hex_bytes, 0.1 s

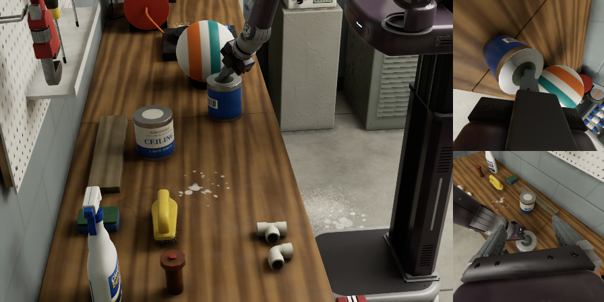R 10 562 1775, -57 57 -59, -80 -23 55, 94. L -23 796 1748, -43 80 43, -56 -60 57, 0. Camera 1795, -1 52 85, 100 2 0

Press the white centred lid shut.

7F580F80880080080000081885A7BF7D7806802E4B
